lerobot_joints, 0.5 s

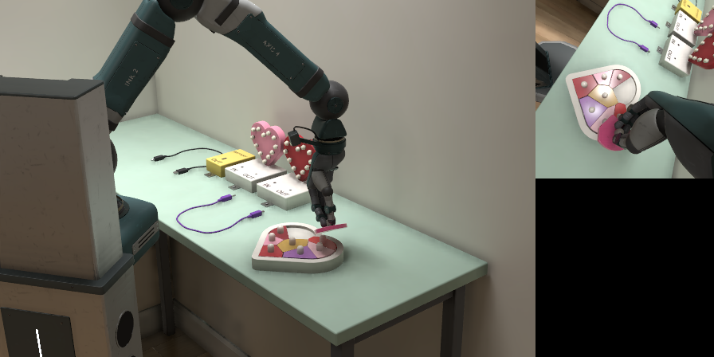R joints 58 28 107 45 -93, 273 -403 86, -49 -35 -80, 65 46 -60, 7, tips 15 35 124, 24 56 126, 7 58 125. Torso joints 558. Base. Camera -1164 -742 775, 88 28 -38, 29 -96 -3
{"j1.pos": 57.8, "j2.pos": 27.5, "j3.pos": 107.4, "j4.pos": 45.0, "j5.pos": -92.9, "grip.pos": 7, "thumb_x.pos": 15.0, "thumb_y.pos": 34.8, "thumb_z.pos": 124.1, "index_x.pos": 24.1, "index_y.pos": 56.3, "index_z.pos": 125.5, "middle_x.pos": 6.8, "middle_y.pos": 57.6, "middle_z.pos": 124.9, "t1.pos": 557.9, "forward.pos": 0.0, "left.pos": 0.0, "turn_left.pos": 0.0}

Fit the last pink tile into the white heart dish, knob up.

{"j1.pos": 52.3, "j2.pos": 27.5, "j3.pos": 107.9, "j4.pos": 53.9, "j5.pos": -122.2, "grip.pos": 0, "thumb_x.pos": 15.4, "thumb_y.pos": 38.3, "thumb_z.pos": 123.4, "index_x.pos": 23.4, "index_y.pos": 53.5, "index_z.pos": 125.4, "middle_x.pos": 6.6, "middle_y.pos": 56.6, "middle_z.pos": 124.5, "t1.pos": 557.9, "forward.pos": -0.1, "left.pos": 0.0, "turn_left.pos": 0.0}
